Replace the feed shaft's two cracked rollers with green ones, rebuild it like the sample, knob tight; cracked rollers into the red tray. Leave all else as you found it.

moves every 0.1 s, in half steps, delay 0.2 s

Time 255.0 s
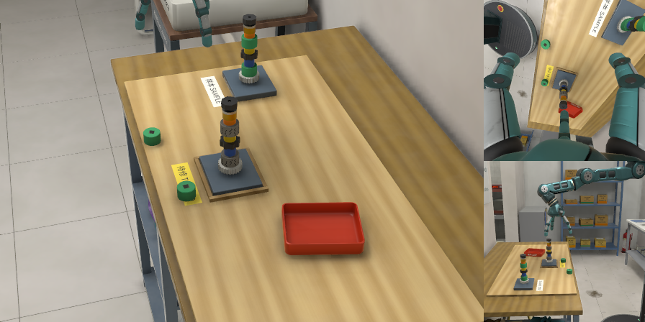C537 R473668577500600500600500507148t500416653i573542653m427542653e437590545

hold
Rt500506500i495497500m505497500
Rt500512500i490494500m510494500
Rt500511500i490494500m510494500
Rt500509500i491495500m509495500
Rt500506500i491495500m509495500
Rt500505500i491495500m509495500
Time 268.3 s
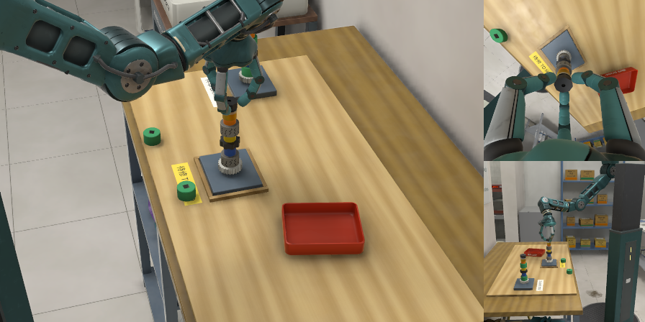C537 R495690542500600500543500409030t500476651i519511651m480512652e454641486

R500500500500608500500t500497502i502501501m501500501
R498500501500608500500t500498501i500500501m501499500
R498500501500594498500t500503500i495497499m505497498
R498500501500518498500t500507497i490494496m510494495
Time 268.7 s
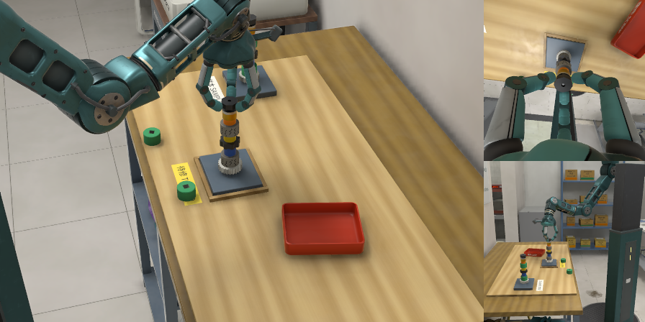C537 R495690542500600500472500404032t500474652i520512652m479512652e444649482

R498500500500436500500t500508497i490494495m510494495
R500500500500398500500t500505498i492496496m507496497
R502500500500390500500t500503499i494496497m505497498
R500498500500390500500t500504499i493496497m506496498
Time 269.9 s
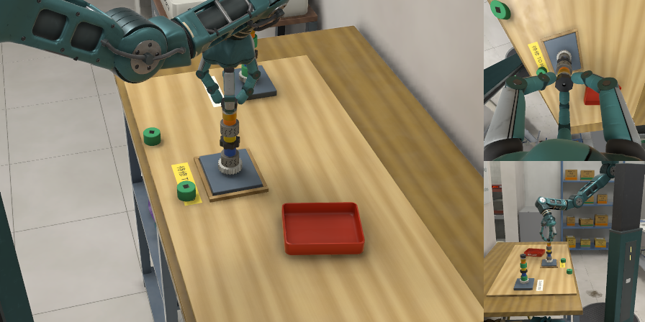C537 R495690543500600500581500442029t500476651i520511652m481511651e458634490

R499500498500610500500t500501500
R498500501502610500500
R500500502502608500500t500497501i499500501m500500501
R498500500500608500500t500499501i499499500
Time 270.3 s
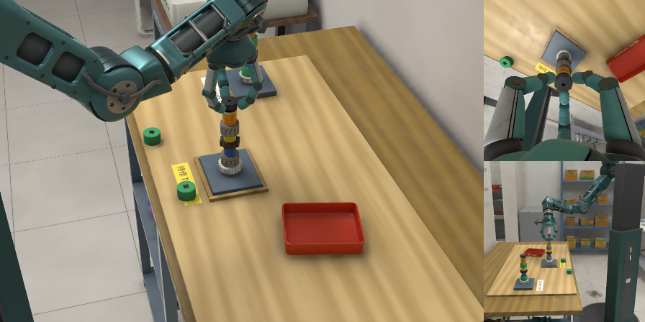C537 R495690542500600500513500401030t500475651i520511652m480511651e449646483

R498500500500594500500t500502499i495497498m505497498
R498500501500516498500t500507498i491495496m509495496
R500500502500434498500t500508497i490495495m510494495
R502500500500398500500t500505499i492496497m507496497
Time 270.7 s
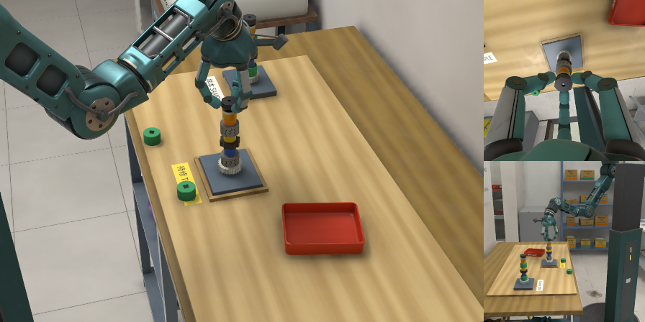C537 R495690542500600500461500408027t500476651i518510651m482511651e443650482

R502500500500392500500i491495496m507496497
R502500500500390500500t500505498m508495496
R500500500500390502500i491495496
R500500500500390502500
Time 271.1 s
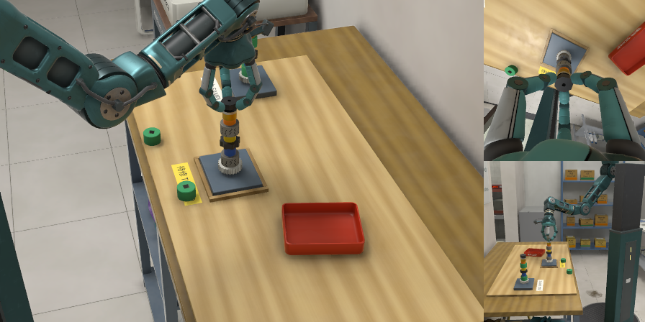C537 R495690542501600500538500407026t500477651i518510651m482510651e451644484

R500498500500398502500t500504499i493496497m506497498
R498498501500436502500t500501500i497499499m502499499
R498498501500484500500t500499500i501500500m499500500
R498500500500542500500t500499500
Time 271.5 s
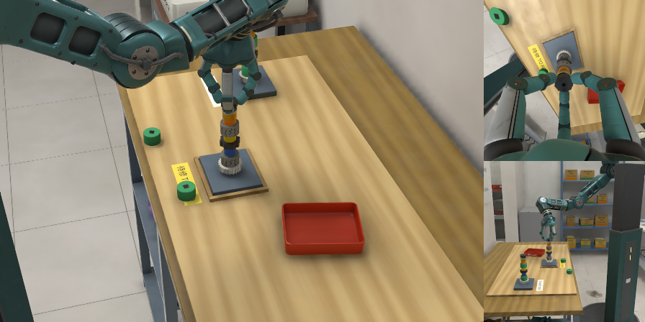C537 R495690542500600500588500453027t500477651i518510651m482511651e460632491

R500500500500588500500
R500500498500606500500
R499500498500610500500
R498500500500610500500t500501500
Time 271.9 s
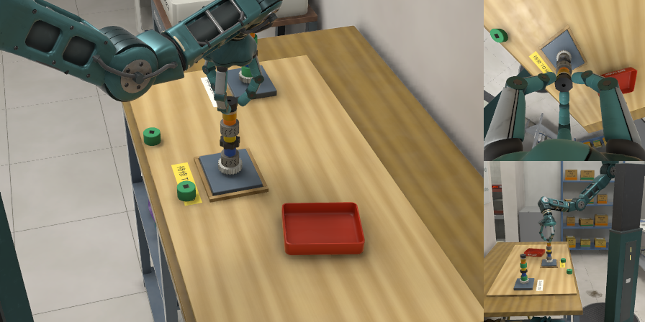C537 R495690542500600500552500415029t500476651i519511652m481511651e454641486

R498500501500610500500t500498501i500500501m498501501
R498500501500608500500t500501500i499499500m501499500
R498500500502592499500t500504499i494497498m506497498
R500500500500516498500t500508497i490494495m511494495
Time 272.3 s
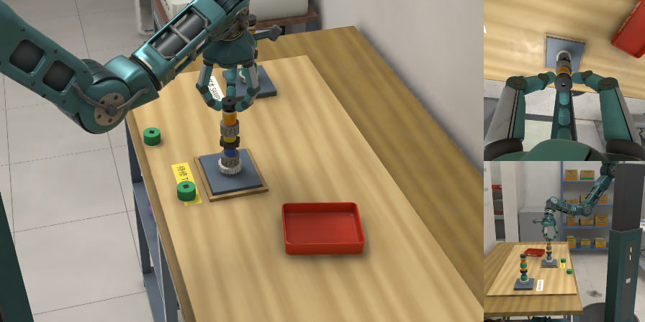C537 R495690542500600500472500404030t500475652i519511652m480512652e444650482

R500500500500436500500
R502500500500400500500t500504499i495497498m506497498
R502500500500392500500t500504499i494497498
R500498500500390500500t500505498i493496497m507496497
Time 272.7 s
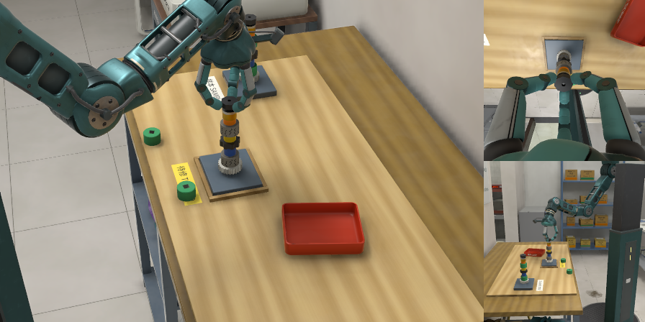C537 R495690542501600500497500400026t500477651i518510651m482511651e446648482

R500500502500390500500t500506498i492495496m509495496
R500500502500390502500i491495496
R500498500500398502500t500504498i493496497m507496497
R498498500500436502500t500501499i498499499m502499499
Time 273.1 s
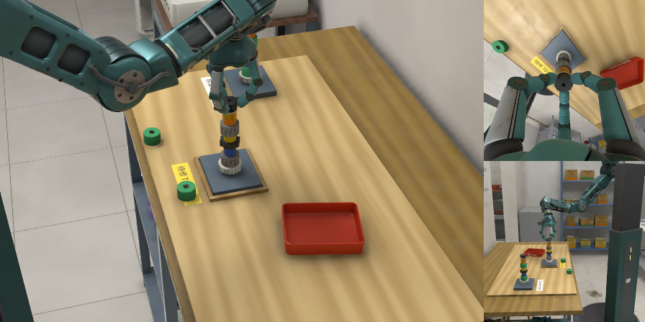C537 R495690542501600500572500431026t500477651i518510651m482511651e457637488

R498500501500484500500t500499500i501500500m499500500
R498500500500542500500t500499500i501501500m499501500
R498500500500588500500t500498500i501501500
R499500498500606500500t500499500
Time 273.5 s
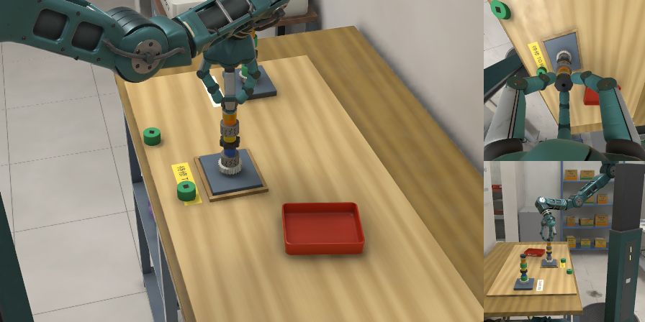C537 R495690543500600500581500442029t500476651i519511652m480512652e459634490

R500500498500610500500
R500500500500610500500t500501500
R498500501500608500500t500500501i499499501m501500501
R498500501500608498500i499500500m501500500
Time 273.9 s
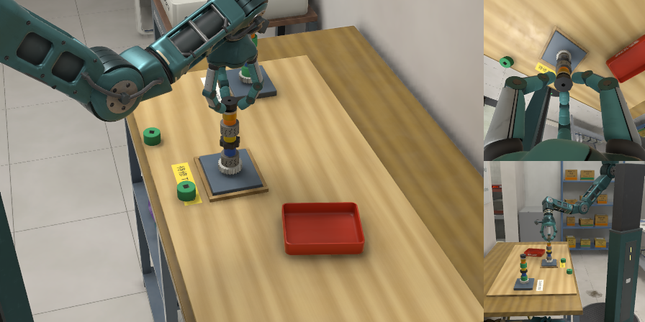C537 R495690542500600500513500401031t500475652i520511652m480512652e449646483

R498500500502594499500t500503499i495497498m505497498
R498500500502518500500t500507497i491495495m509495495
R500500502500434500500t500507497i490494495m510494495
R502498500498398500500t500503499i494497498m505497498
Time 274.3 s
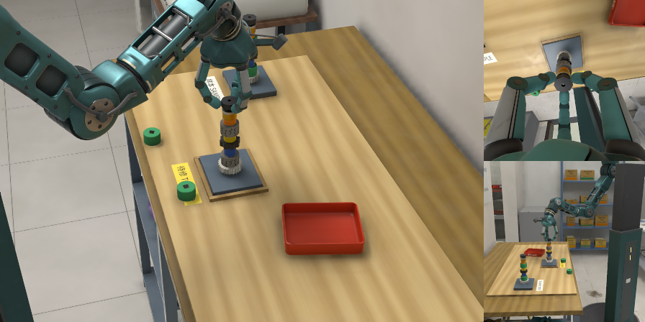C537 R495690542500600501460501408027t500476651i518510651m482511651e443651481

R502498500500392500500t500503499
R501498502500390500500t500504498i493496497m506497498
R500498502500390500500t500505498i492495496m507496497
R500498502500390502500t500506498m508495497
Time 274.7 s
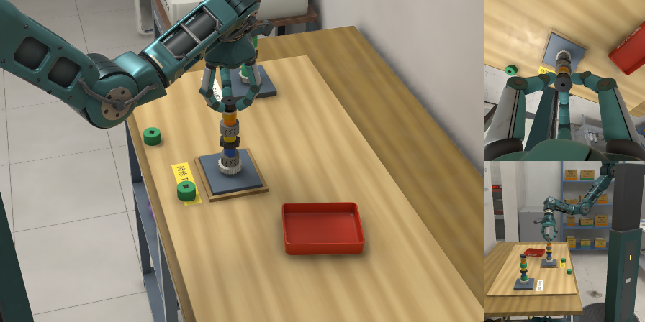C537 R495690542501600500538499408026t500477651i517510651m482510651e452644484

R500498502500398502500t500504498i494496497m506497497
R498498501500438502500t500501499i498499499m502499499
R496498501500478500500t500499500i501500500m499500500
R496498499500496500500t500499500i501501500m499501500
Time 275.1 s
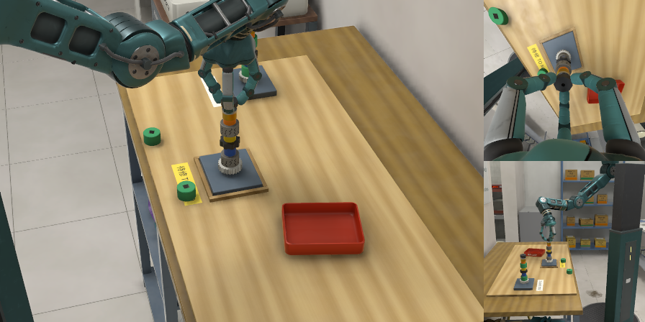C537 R495690542500600500588500453027t500476651i518510651m482511651e460632491

Rt500499500
hold
R500500502500500500500t500501500
hold
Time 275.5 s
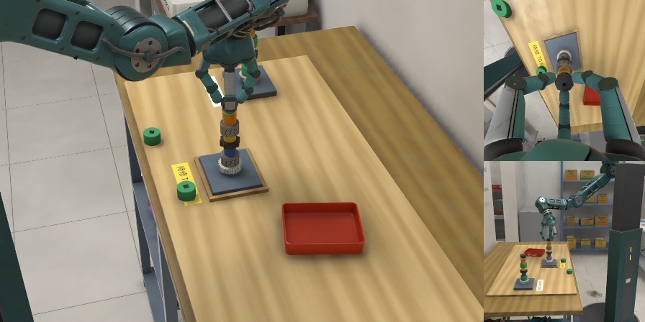C537 R495689542500600500589500454030t500475651i520511652m481511651e460631491

R500500500500508500500
R500500500500546500500i498499499
R500500500500586500500
R498500500500606500500i499500500
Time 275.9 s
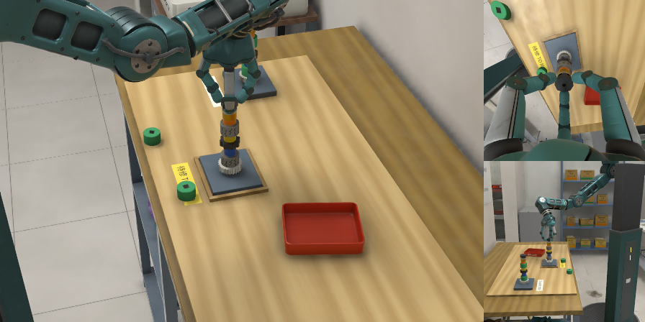C537 R495690543500600500575500434029t500476651i519511651m480512652e459634490

R499500498500608500500t500501500m502499499
R496500499500608500500
R498500500500610500500t500500501i502501501m499501501
R498500500500610500500i499499500m501500500
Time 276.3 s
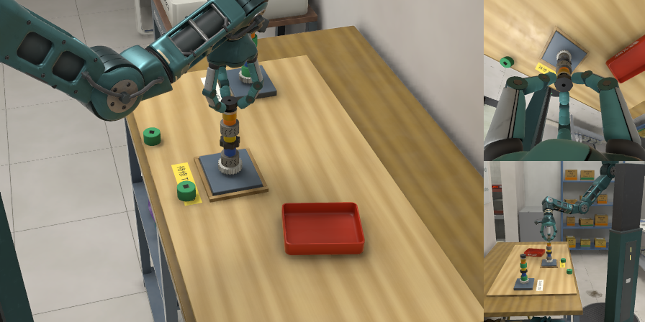C537 R495689542500600500513500401029t500476651i519511652m480511651e449646483

R498502500500594500500t500503499i494497498m505497499
R498500501500516500500t500508497i489494495m510494496
R500500502500434500500
R502500500500398500500i490494495
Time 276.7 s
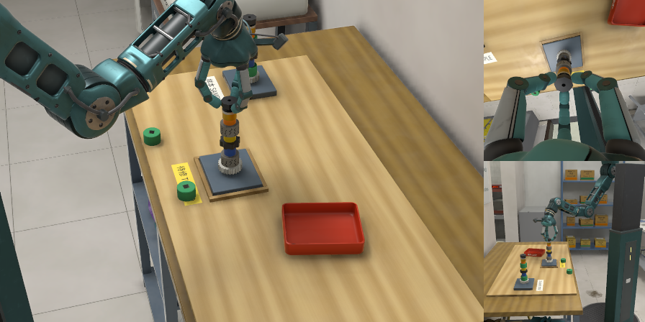C537 R495690542500600500461500408026t500477652i518511652m482510651e443650482

R500500500502392500500
R500500502502390500500
R500498502500390500500
R500498502500392500500
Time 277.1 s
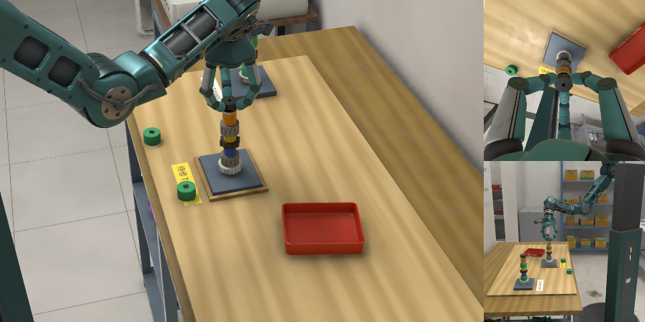C537 R495690542500600500538500408025t500478651i518510651m482510651e452644484

R500498502500398502500t500505498i493496497m506497497
R498498501500436502500t500502499i498498499m502499499
R498498501500484500500t500499500i501500500m499500500
R498500500500542500500t500498500i501501500
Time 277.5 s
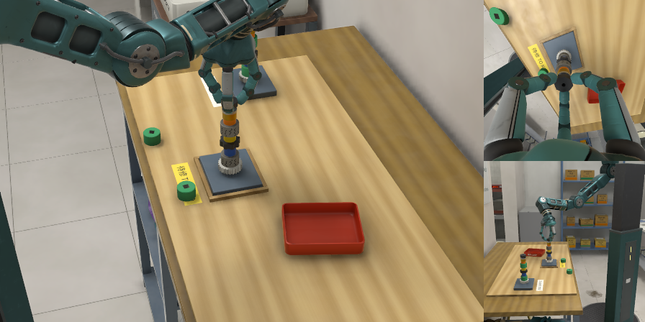C537 R495690543500600500588500452026t500478651i518510652m482511651e460631491

R498500500500588498500m499501500
R498500500500606500500t500499500
R498500500500610500500
R498500500500610500500
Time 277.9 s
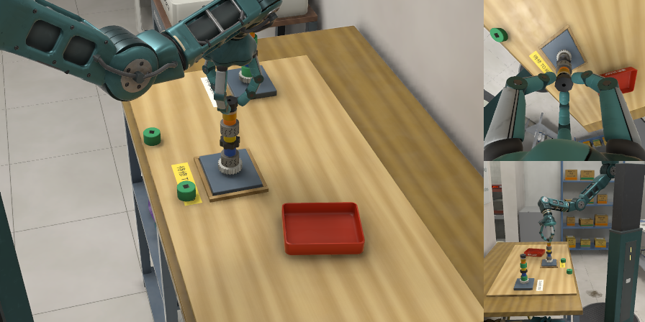C537 R495689543500600500552500415030t500475652i520511652m480511651e454641486

R500500500500610498500t500501501i501501501m500500501
R500500500500608498500t500503501m502499501
R498500500502592499500m498501501
R498500501500516500500t500502499i496498499m503498499
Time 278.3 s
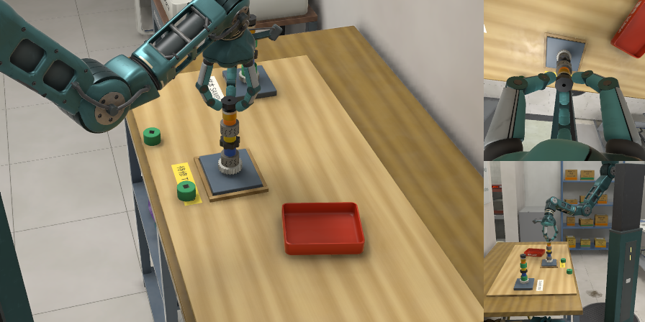C537 R495689542500600500472500404030t500476652i521512652m480512652e444649482

R500500500498436500500t500505498i491495497m507496497
R502500499500400500500t500507497i489494496m510494496
R500500500502392500500t500506497i492495496m507496497
R500500500500390500500t500507497i492495496m507495496
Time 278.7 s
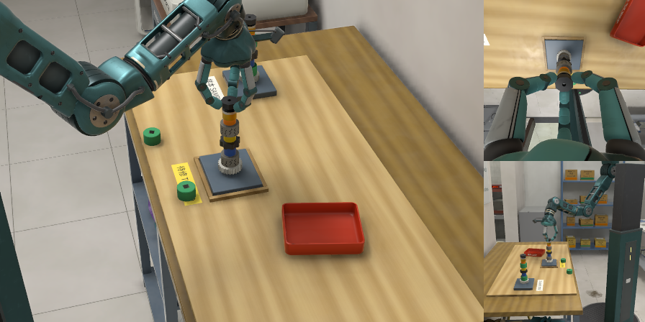C537 R495690542500600500508500400026t500478652i519511652m482510652e447648482

R500500500500390500500i491495496m508495496
R500500500500392502500t500508497i490494496m509494496
R500498500500400502500t500506498i493495497m506496497
R498498500500436500500t500502499i497498499m502499499
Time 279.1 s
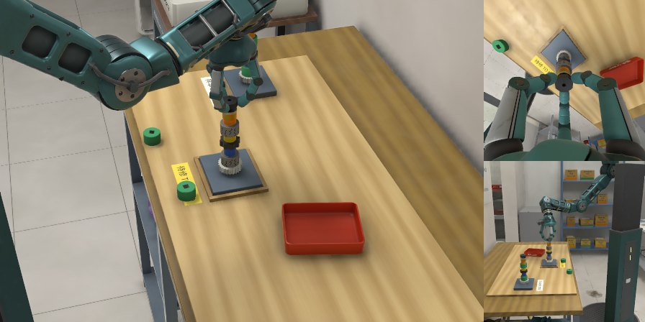C537 R495690543500600500572500431026t500478652i519511652m482510651e457637488

R498500500500484500500t500499500i501500500m499500500
R498500500500542500500t500498500i501501500
R500500498500588500500t500498500i502501500m499501500
R499500498500606500500t500498500
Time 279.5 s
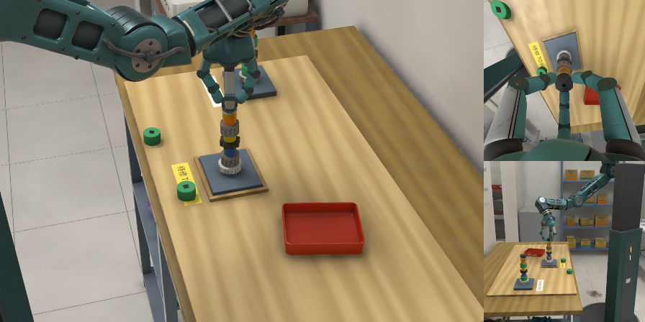C537 R495690543500600500581500442029t500477652i520511652m481511652e459634490

R498500500502608500500t500499500
R498500501502608500500
R500500502500610500500t500502500i498499500m501499501
R500500502500610500500t500504500i497498500m502499501
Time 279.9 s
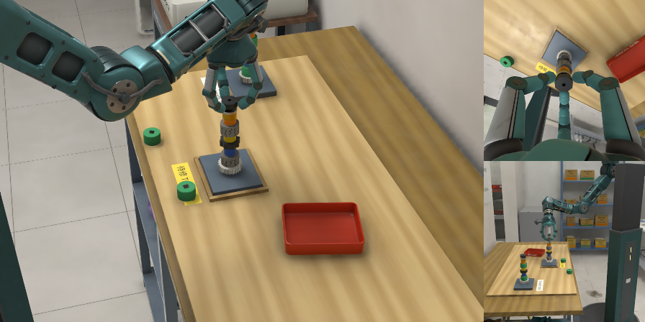C537 R495690542500600500513500401031t500475652i521512652m480511652e449646483

R498500500500594498500m499500500
R498500500500516498500t500501499i497498498m503498498
R498500500500436500500t500504498i493496496m507496496
R500500500500398502500
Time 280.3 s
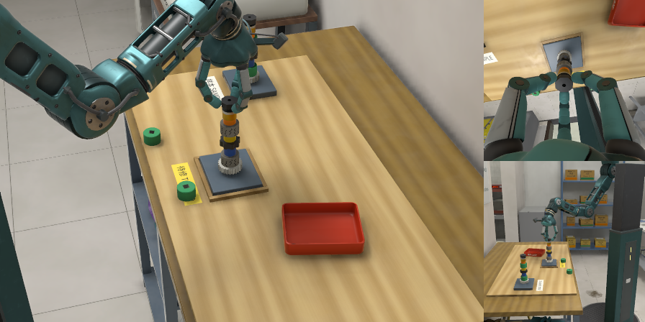C537 R495690543500600500468500405028t500476652i519511652m481511652e443650482

R502498500500392500500t500505498
R502498500500392500500t500506498i493496497m506496498
R502498500500390500500i492495496m507496497
R502498500500390500500t500507497i491494496m508495497
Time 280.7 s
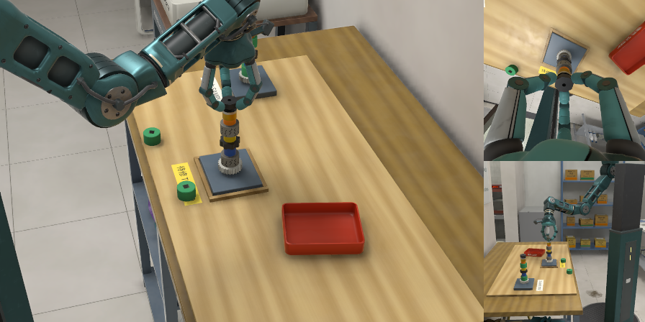C537 R495690542501600500538500407026t500477652i518511652m482510651e452644484

R500498502500398502500t500505498i493496497m506496497
R500498502500436502500t500502499i498499499m502499499
R500498502500484502500t500499500i501500500m499500500
R500498500500542500500t500498500i501501500m499501500
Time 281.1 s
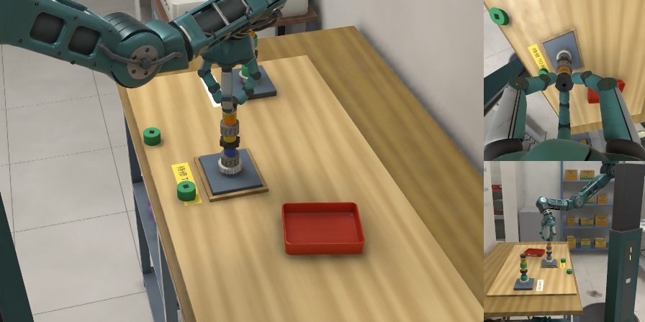C537 R495690542500600500588500452026t500477652i518511652m482511651e460632491

R500500500500588500500t500498500i501501500
R499500498500606500500
R499500498500608500500
R498500500500608500500
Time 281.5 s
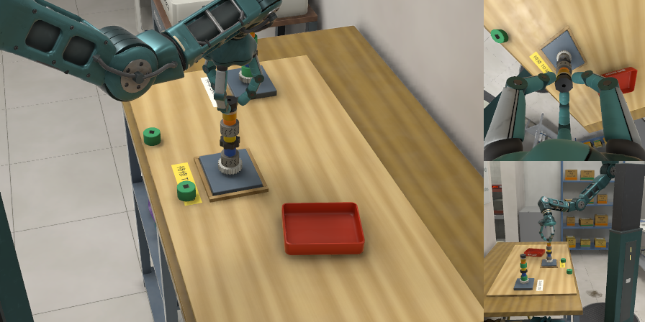C537 R495689543500600500552500414031t500475652i520512652m480512652e454641486

R498500501500608500500t500501501i499499501m499501501
R498500501500608500500t500503501i498499501
R498500500500594500500t500504501
R498500500500518500500t500502499i497498499m504498499
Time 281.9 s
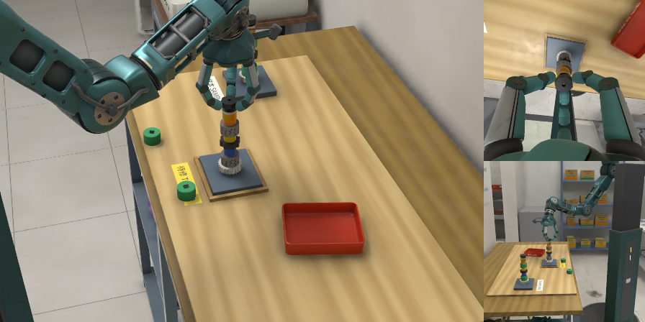C537 R495689543500600500472500404030t500476652i520511653m479512652e444649482

R498502500500434500500t500504498i493496497m508495497
R500502498500398500500t500506497i490494495m510494496
R502500500500392500500t500507497i490494495
R501500502500392500500t500508497i490494495m508495496
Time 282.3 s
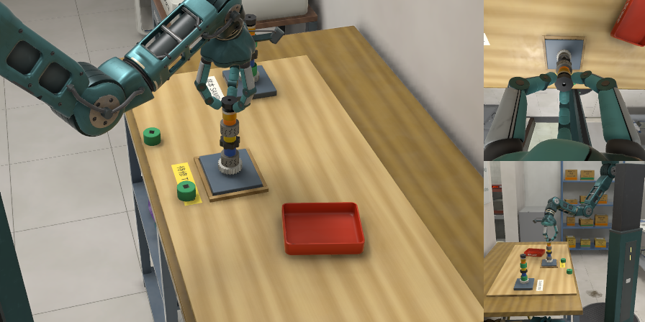C537 R495689542500600500498500400026t500477652i518510652m482510652e447648482

R501498502500390500500
R500498502500390502500t500507497
R500498502500398502500t500505498i493495497m506496498
R500498502501436502500t500502499i497498499m502499499
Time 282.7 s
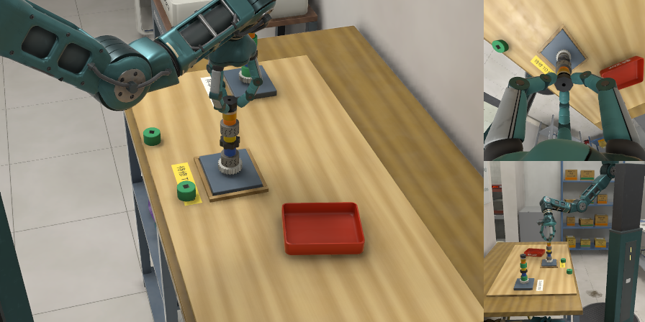C537 R495690542501600500572499431025t500478652i518510652m482510652e457637488

R498498501500476500500t500499500i501500500m499500500
Rt500499500i501501500
Rt500498500i502501500m499501500
Rt500498500m499501500
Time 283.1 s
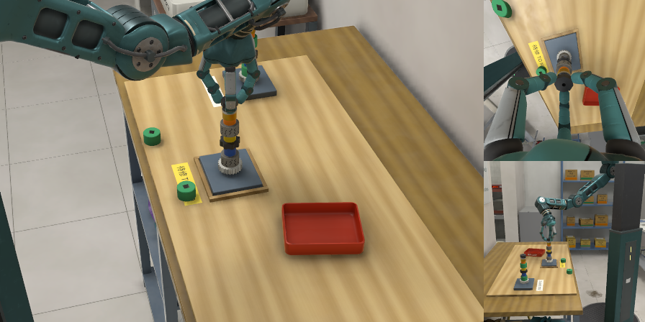C537 R495689543500600500589500455029t500477652i519511653m480511652e460631492

Rt500499500
R500500500500508500500m499500499
R500500498500546500500
R500502498500588500500
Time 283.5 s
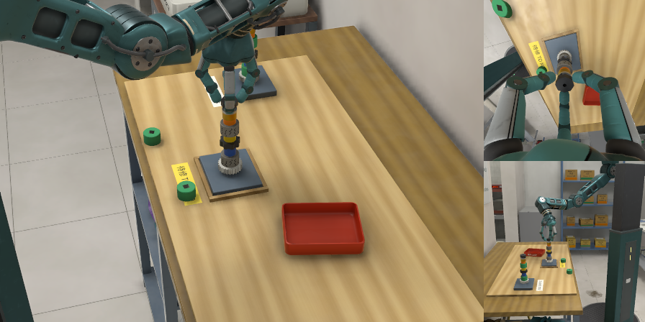C537 R495689543500600500586500448032t500475652i520512652m479512652e460632491

R499502498500606500500
R499500498500608500500t500499500i502501500m499500501
R498500500500608500500m499501501
R498500501500610500500t500502500i498499500m500500501
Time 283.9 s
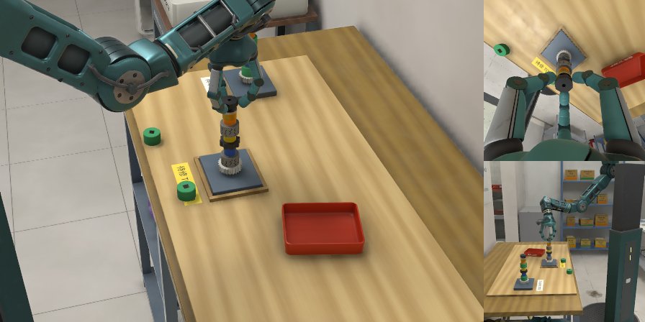C537 R495689542500600499533499406032t500475652i521512652m479512652e451644484

R498500501500610500500t500504500i496498500m504498500
R498500500502594500500
R498500500502516500500t500501500i497498499m503498499
R498500500500434500500t500504498i494496497m506497497
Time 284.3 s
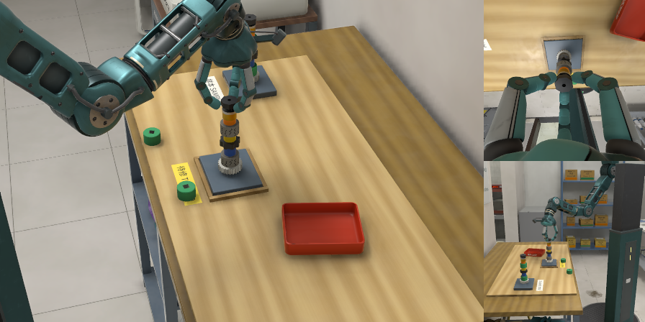C537 R495689543499600500456500410028t500477652i519511653m480511652e443650482

R500500500498398500500t500507497i491495495m508496496
R502500500500392500500t500506497i493496496m506497497
R501498502502392500500t500506497i492495496
R500498502502390500500t500507497m507496497
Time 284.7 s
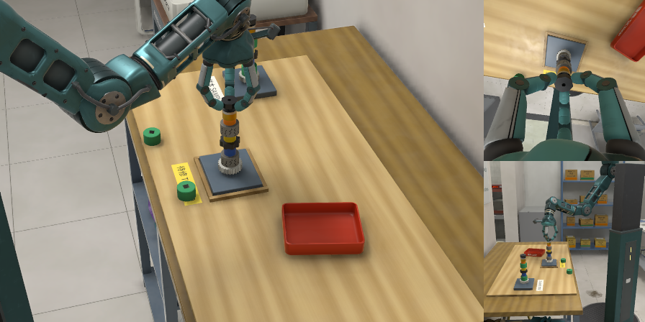C537 R495690542500600499518499402026t500478652i518511652m482510651e449646483

R500498502500390500500i491495496
R500498502500398500500t500505498i493496497m506497498
R498498501500436500500t500502499i498499499m502499499
R498498501500484500500t500499500i501500500m499500500
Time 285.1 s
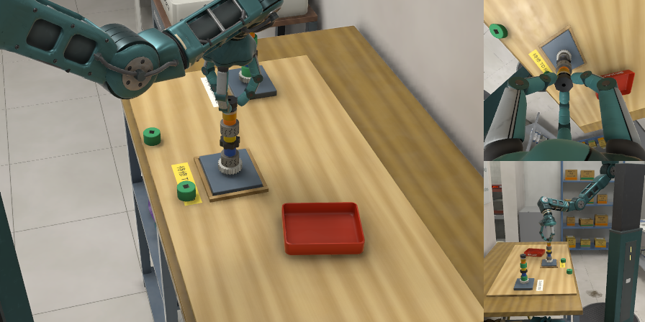C537 R495690542500600500584500445026t500478651i518511652m482510651e459633490

R498498501500542500500t500499500i501501500m499501500
R498498500500588500500t500498500m499501500
R499500498500608500500
R500500500500610500500
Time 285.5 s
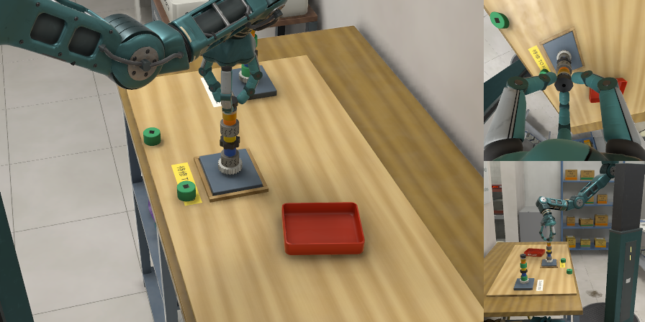C537 R495689543500600500568500427030t500476652i520511652m480512652e456638488

R498502500500608500500
R498502500500608500500t500501501i501501500m500500501
R498500500500608498500t500503501m498501501
R500498502500594498500
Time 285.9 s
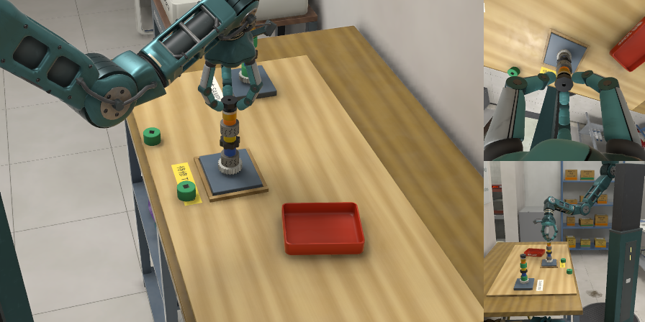C537 R495689542499600500492500400031t500475652i520512652m480512652e446648482

R498500501500518500500t500501499i497499499m502499499
R498500500500436500500t500504498i492496498m508496498
R502500499500398500500t500507497i489494496m511494496
R502500500500390500500t500507497i492495497m508496497
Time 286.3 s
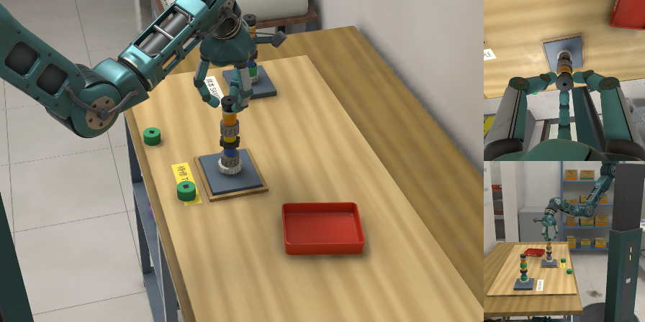C537 R495689543500600500477500403029t500477652i520512652m481511652e444649482

R500500500500390500500t500507497
R500500500500390502500t500508497i492495496m508495496
R502500500500392502500i491494496m509494496
R500500500501400502500t500506498i493496497m507496497
